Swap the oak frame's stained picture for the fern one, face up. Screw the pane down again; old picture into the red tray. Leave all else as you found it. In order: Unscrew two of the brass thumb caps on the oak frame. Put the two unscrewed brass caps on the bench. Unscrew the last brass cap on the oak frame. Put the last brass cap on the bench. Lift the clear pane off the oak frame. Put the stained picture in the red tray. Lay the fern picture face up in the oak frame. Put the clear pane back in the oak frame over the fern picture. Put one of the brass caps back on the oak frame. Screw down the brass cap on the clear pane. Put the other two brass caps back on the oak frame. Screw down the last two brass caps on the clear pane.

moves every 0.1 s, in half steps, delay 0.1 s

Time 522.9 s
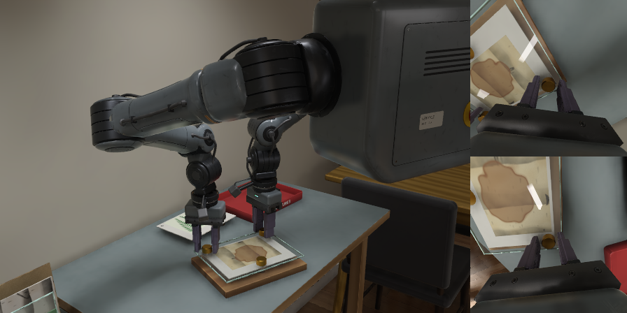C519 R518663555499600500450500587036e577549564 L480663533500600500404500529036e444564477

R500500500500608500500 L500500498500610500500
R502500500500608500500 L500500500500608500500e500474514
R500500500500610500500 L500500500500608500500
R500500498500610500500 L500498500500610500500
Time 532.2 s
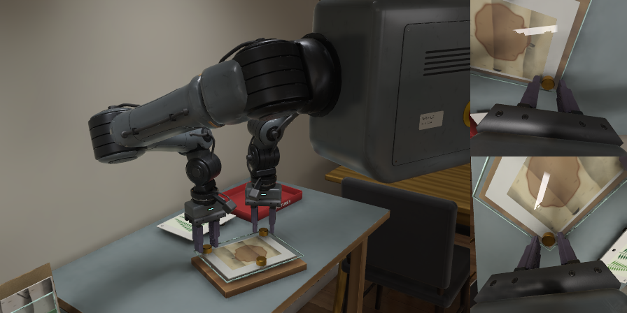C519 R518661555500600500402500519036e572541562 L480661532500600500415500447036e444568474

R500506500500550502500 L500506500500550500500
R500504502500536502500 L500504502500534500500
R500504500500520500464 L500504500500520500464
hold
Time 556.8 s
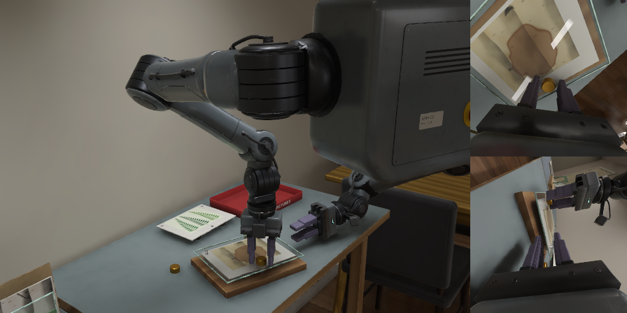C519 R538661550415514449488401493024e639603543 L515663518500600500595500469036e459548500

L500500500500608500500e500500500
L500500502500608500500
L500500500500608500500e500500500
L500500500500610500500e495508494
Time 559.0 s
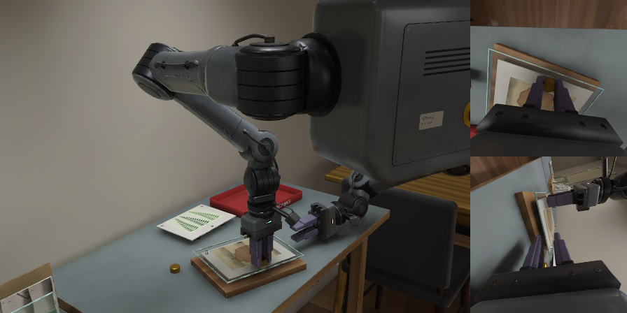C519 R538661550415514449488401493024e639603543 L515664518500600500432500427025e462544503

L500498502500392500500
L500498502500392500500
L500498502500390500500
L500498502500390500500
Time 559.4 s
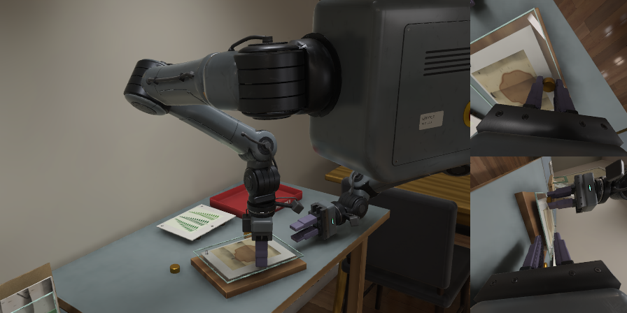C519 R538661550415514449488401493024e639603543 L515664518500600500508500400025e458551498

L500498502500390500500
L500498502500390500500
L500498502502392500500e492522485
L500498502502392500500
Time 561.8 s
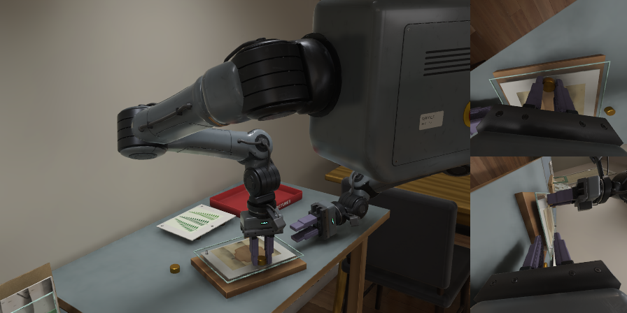C519 R538661550415514449488401493024e639603543 L515663518500600500403500477025e454570486

hold
hold
hold
hold
L500500500500546500500
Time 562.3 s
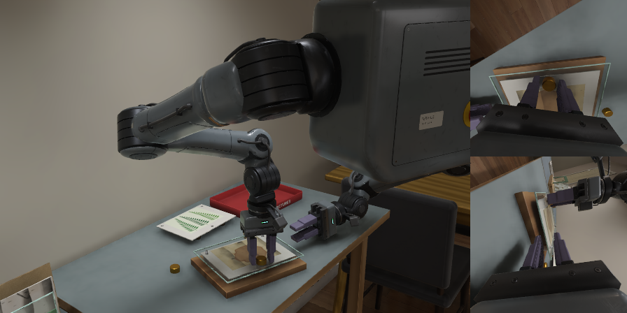C519 R538661550415514449488401493024e639603543 L515663518500600500403500475036e454570486

L500500500500592500500e499462522
L500500500500608500500e501450530
L498500500500610500500
L502500498500610500500
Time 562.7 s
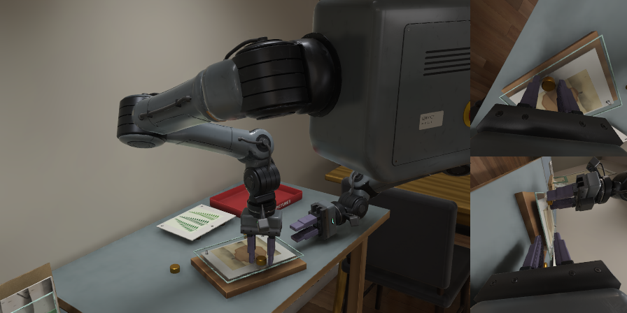C519 R538661550415514449488401493024e639603543 L515663518500600500405500530036e454564490

L502500500500610500500
L500500500500608500500
L500500500500608500500
L500500500500610500500
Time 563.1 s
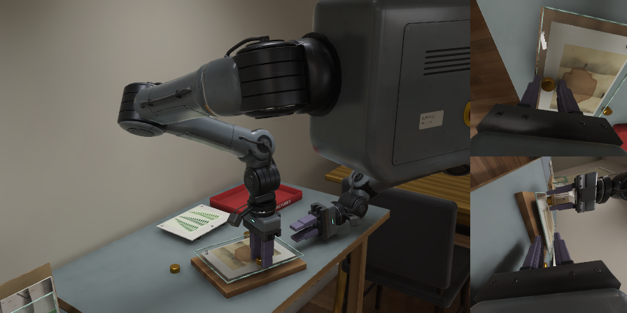C519 R538661550415514449488401493024e639603543 L515663518500600500458500591036e455560492

L500500500500610500500
L500500500500610500500e508468519
L500500500500610500500
L500500500500608500500
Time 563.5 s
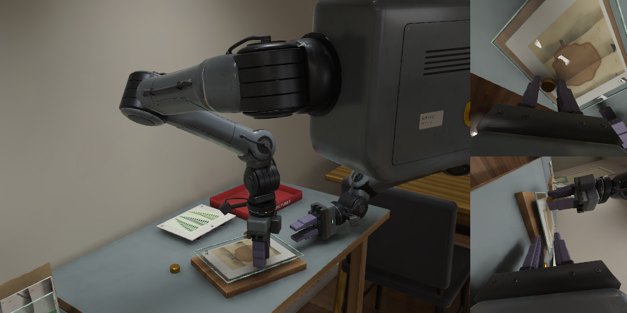C519 R538661550415514449488401493024e639603543 L515663518500600500540500592036e456554496

L500500500500608500500e512468519
L500500500500610500500
L500500500500610500500e505492506
L500500500500608500500e498502498
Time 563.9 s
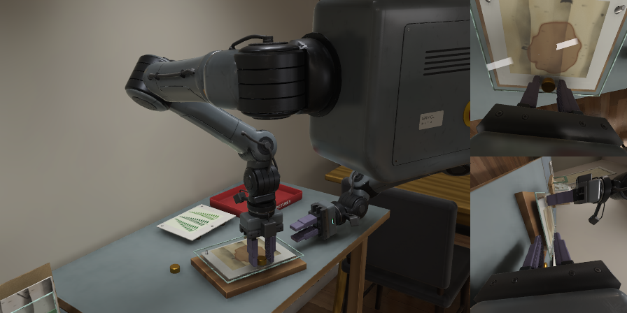C519 R538661550415514449488401493024e639603543 L515663518500600500595500532036e460547500

L500500500500608500500e498502498
L500500500500610500500e498496500
L500500500500610500500e495508494
L500500500500610500500
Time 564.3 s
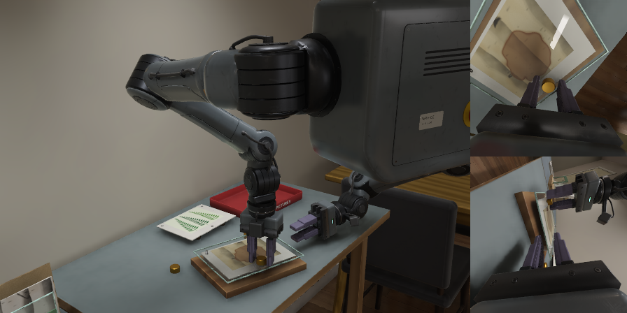C519 R538661550415514449488401493024e639603543 L515663518500600500587500451036e459547500

L500500500500610500500e500500500
L500500502500610500500
L500500498500608500500e500498500
L500500500500608500500
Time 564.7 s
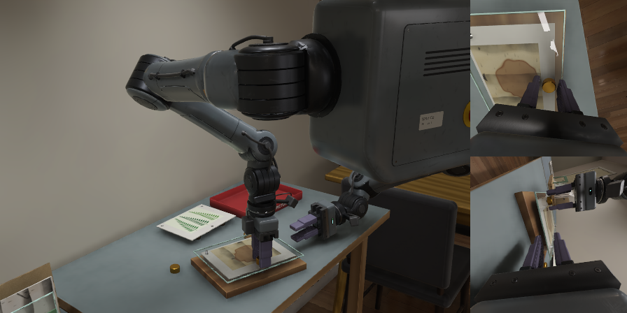C519 R538661550415514449488401493024e639603543 L515663518500600500522500403036e460547500

L500500500500610500500
L500500502500610500500
L500500500500602500500
L500500498500562500500
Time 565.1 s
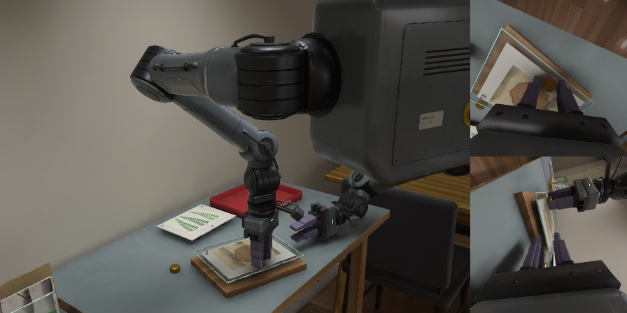C519 R538661550415514449488401493024e639603543 L515663518500600500443500418036e462543503

L500500500500522500500
L500500500
L500500500500500500464
hold
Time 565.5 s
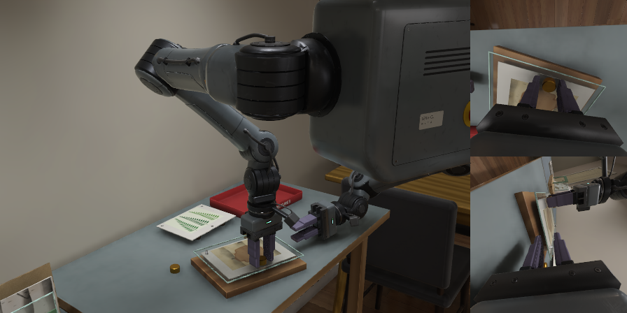C519 R538661550415514449488401493024e639603543 L515663518500600500422500437036e464541504

hold
hold
hold
hold
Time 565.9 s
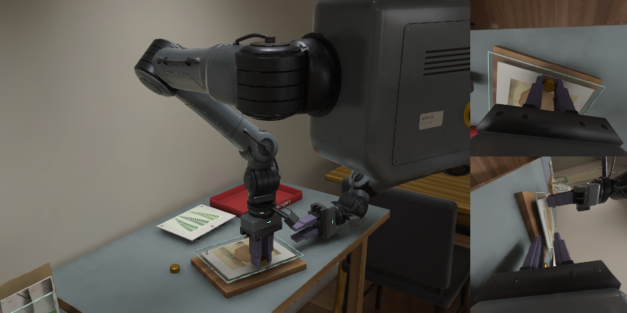C519 R538661550415514449488401493024e639603543 L515663518500600500422500437025e464541504

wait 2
L500500502500452500500
L500500502500406500500
L500500502500392500500
L500500502500390498500
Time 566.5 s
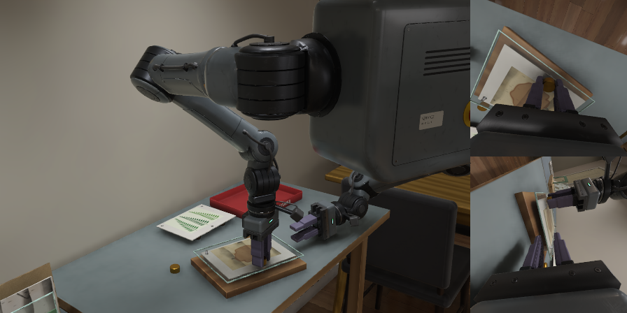C519 R538661550415514449488401493024e639603543 L515663518500600500457500410025e462544502

L500500502500390498500
L500500502500390500500
L500500502500390500500
L500500502500390500500
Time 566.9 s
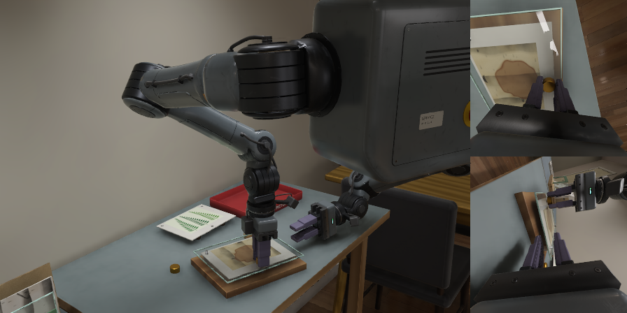C519 R538661550415514449488401493024e639603543 L515663518500600500539500408025e457551498

L500500502500390500500
L500500502500390500500
L500500502500392500500e494522487
L500500502500392500500
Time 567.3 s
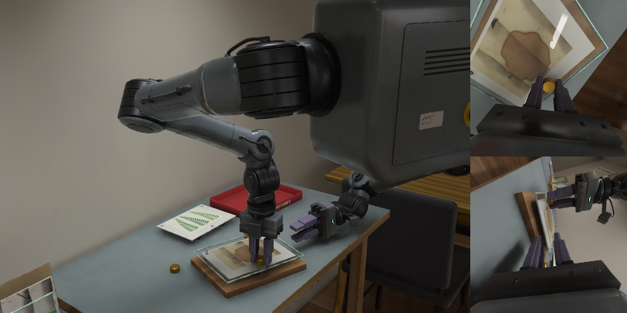C519 R538661550415514449488401493024e639603543 L515663518500600500594500467025e455558493

L500500502500390500500
L500500502500390500500
L500500502500390500500
L500500502500390500500
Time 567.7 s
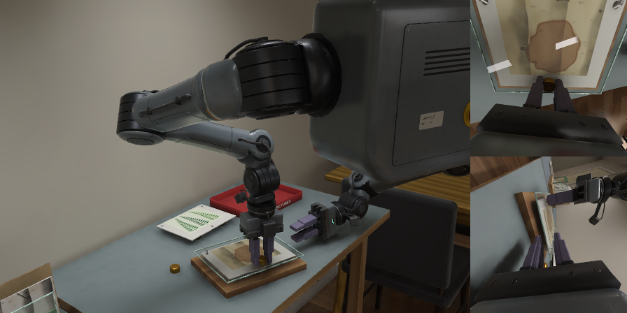C519 R538661550415514449488401493024e639603543 L515663518500600500588500548025e454564490

L500500502500390500500e499514492
L500500502500392500500e500496504
L500500502500392500500
L500498502500390500500e500496502
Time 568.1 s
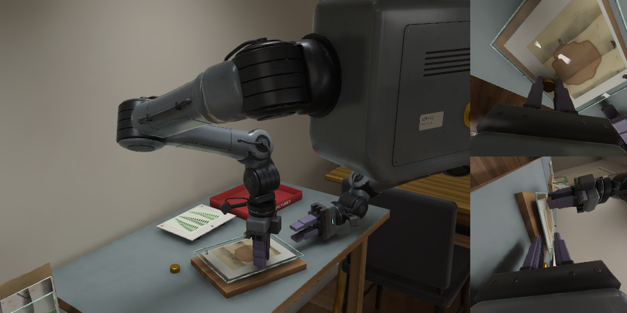C519 R538661550415514449488401493024e639603543 L515663518500600500524500597025e454567488

L498498502500390500500e500492504
L500498502500390500500e500494504
L500498502500390500500e500498502
L500498502500390500500e500502498
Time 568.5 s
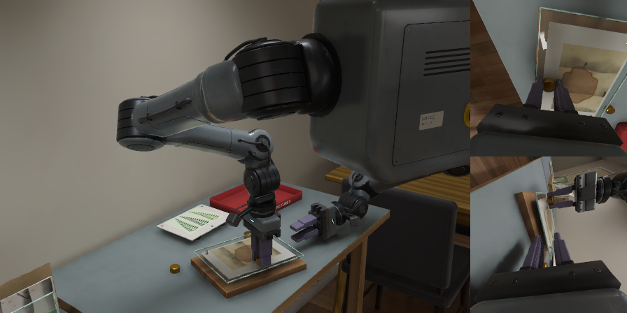C519 R538661550415514449488401493024e639603543 L515663518500600500444500583025e454567488

L500498502500390500500e500498502
L500498502500392500500
L500498500500392500500e499514490
L500498500500398500511
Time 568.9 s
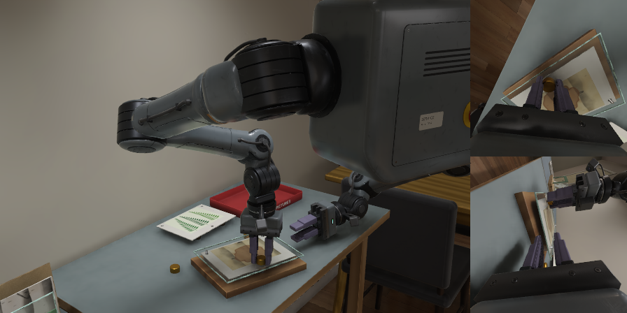C519 R538661550415514449488401493024e639603543 L515663518500600500401500514025e454567488

L500498500500436500500
hold
hold
L500498502500500500500
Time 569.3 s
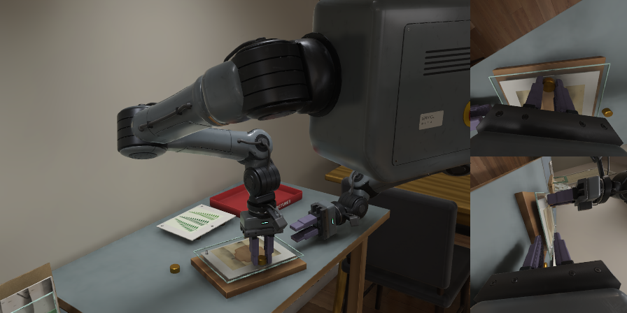C519 R538661550415514449488401493024e639603543 L515663518500600500403500476025e454570486

hold
hold
L500500500
hold
hold
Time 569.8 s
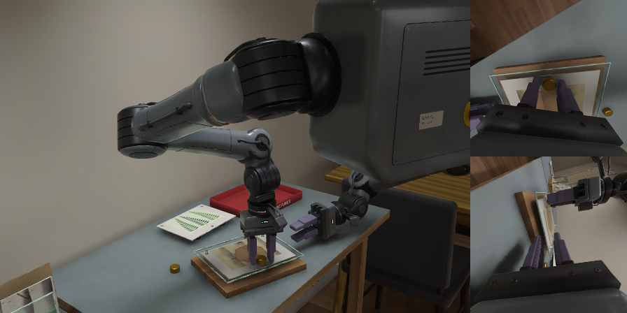C519 R538661550415514449488401493024e639603543 L515663518500600500403500475036e454570486

hold
L500500500500546500500
L500500500500592500500e497478512
L500500500500608500500
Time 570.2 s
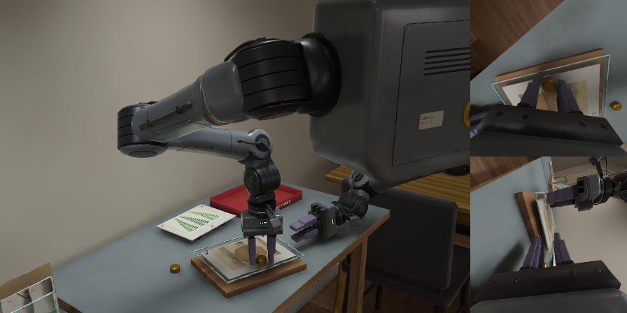C519 R538661550415514449488401493024e639603543 L515663518500600500400500500036e454569486

L500500500500610500500
L500500500500610500500e502474516
L500498500500610500500
L500498500500610500500
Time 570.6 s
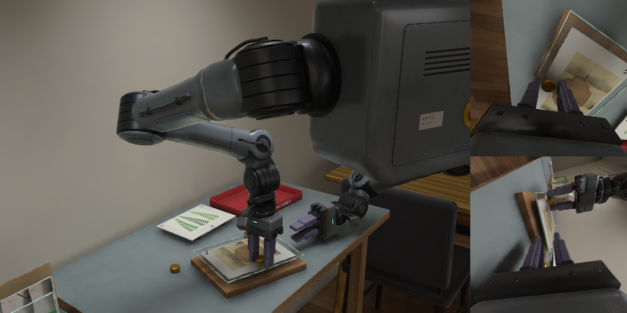C519 R538661550415514449488401493024e639603543 L515663518500600500433500574036e454564490

L500500500500608500500e506472517
L500500500500608500500
L500500500500610500500
L500500498500610500500e510472519
